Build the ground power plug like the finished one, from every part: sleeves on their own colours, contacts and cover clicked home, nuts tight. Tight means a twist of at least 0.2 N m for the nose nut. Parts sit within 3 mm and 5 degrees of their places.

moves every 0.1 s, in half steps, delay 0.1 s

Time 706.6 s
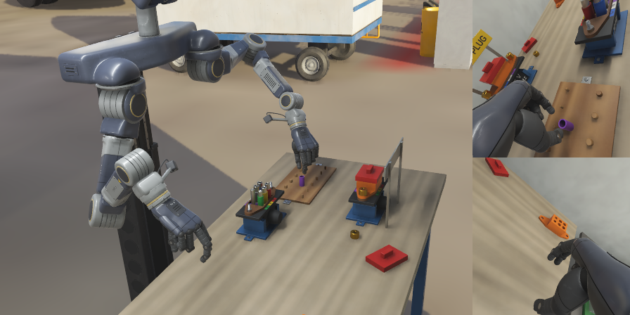C524 R460665496500600500588500453069t515505625i524588626m506589626r490540566l479539560e397664549 L542686643500600499470501595015t515475624i515432626m506456574r490460566l478461559e505596728

hold
hold
hold
hold
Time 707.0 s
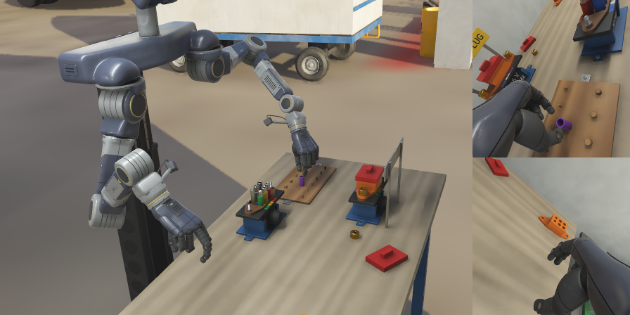C524 R459665496500600500588500453069t515505625i524588626m506589626r490540566l479539560e397664549 L542687643500600500470501596015t515475624i515432626m506456574r490460566l478461559e505597728

hold
L497500499
hold
L497498499
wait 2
L498510501
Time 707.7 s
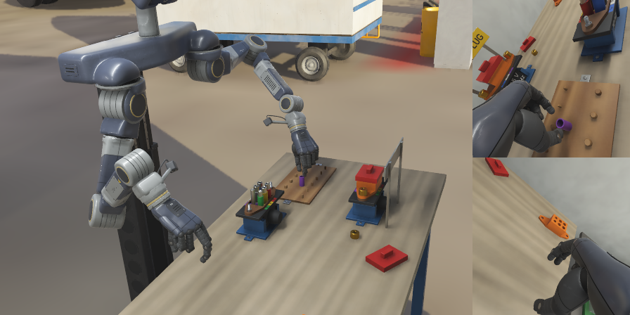C524 R459665496500600500588500453069t515505625i524588626m506589626r490540566l479539560e397664549 L542687643500600500470501596015t515475624i515432626m506456574r490460566l478461559e505597728

L498522501
L497526499
L497522499
L496514502
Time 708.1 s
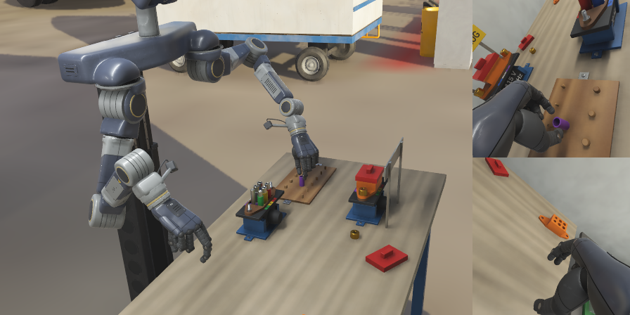C524 R459665496500600500588500453069t515505625i524588626m506589626r490540566l479539560e397664549 L542691643500600499470501596015t515475624i515432626m506456574r490460566l478461559e506600727

hold
hold
hold
Lt500495500i500506500
hold
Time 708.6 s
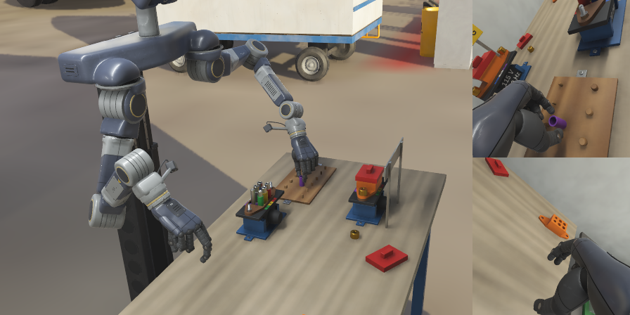C524 R459665496500600500588500453069t515505625i524588626m506589626r490540566l479539560e397664549 L542693643500600500470501596015t515475624i515432626m506456574r490460566l478461559e506601727

Lt500495500i500506500
Lt500496500i501506500
Lt500496500i501506500
Lt500499499i500503499
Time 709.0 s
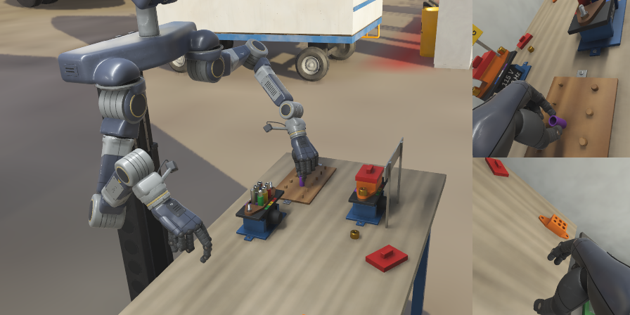C524 R459665496500600500588500453069t515505625i524588626m506589626r490540566l479539560e397664549 L542693643500600500470501596007t515469624i515438626m506456574r490460566l478461559e506601727

Lt501494498i501506497m500500499r500500499l501500499
Lt501489497i501510496m500500497r500500497l501500497
L497484499t501488497i502510497
L496460497m500500497r500500497l501500497e503464501
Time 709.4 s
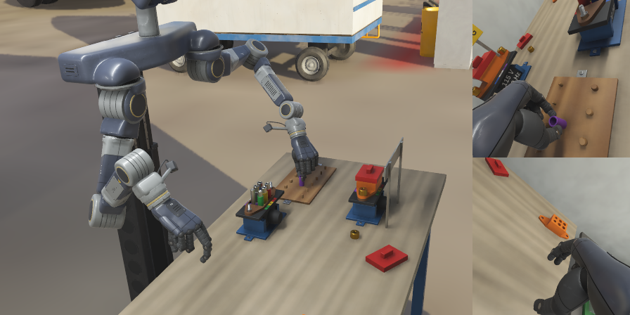C524 R459665496500600500588500453069t515505625i524588626m506589626r490540566l479539560e397664549 L542693643500600500470501596006t515469624i516441625m506456574r490460565l479461559e506601727

L487440484m500500497r500500497
L473432462i501511497m500500497r500500497l500499498
L460436442i501511496m500500497r500500497l500500498
L447448428
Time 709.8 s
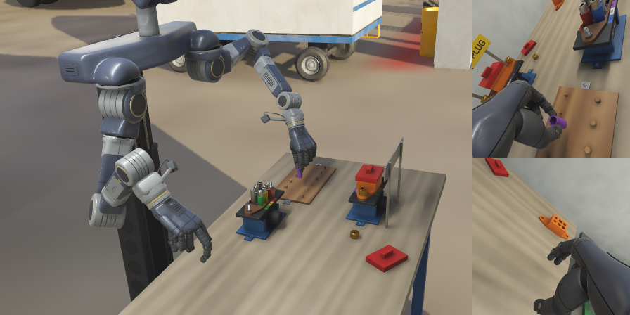C524 R459665496500600500588500453069t515505625i524588626m506589626r490540566l479539560e397664549 L539682639501600500470501596005t515468624i516440626m506456569r490460561l479460555e508590726

L442456422m500500497r500499497l500499498
L441458421
L442456422m500500497l500499498
L445456423
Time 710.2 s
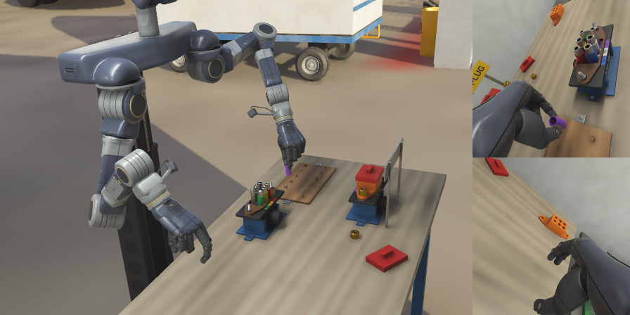C524 R459665496500600500588500453069t515505625i524588626m506589626r490540566l479539560e397664549 L527671622501600500471500596005t515468624i516441625m506456566r490459558l479459552e517587718

L445458423i502510497m500499497r500499499l500499499e557532433
L444458421e562522414
L443458420e561512399
L441458421r499498499e556504385
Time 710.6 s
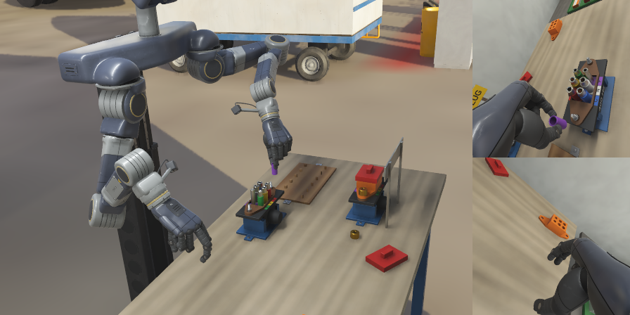C524 R459665496500600500588500453069t515505625i524588626m506589626r490540566l479539560e397664549 L515662605501600500470500596005t515468624i516441625m506455563r490459557l478458551e529595704

L442460422e546500379
L443466424e534500374
L452490437e521502393
L469524460
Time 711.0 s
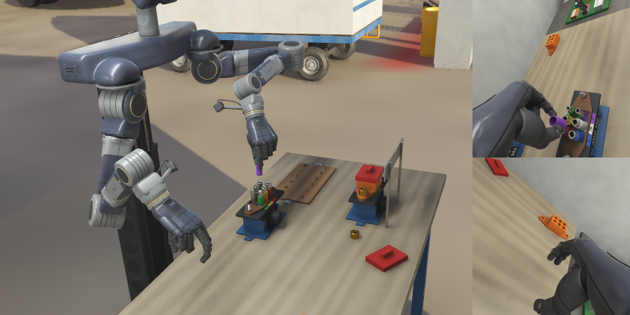C524 R459665496500600500588500453069t515505625i524588626m506589626r490540566l479539560e397664549 L503653587501600500470500595006t515468624i516441625m506455562r490457556l478458551e539595678

L483540482
L494536497
L499522503t502489497
hold
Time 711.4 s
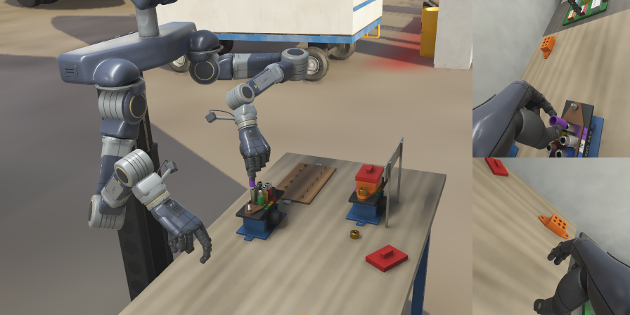C524 R459665496500600500589500453069t515505625i524588626m506589626r490540566l479539560e397664549 L499660581501600500470500595006t515468624i516441625m506455562r490457556l478458551e540600668

hold
hold
L497502504
L497504506
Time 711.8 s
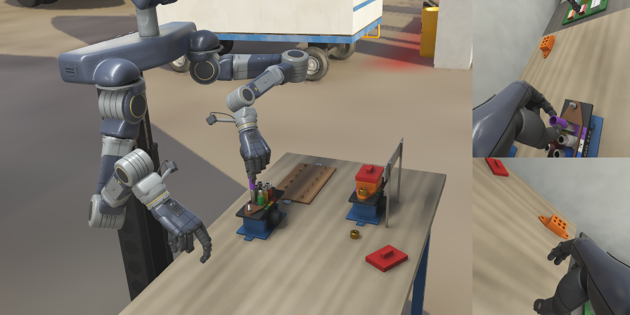C524 R459665496500600500588500453069t515505625i524588626m506589626r490540566l479539560e397664549 L499661581501600500470500595005t516468624i516440625m506455562r490457556l478458551e540601668

hold
L500502504
L499502503
L498502501
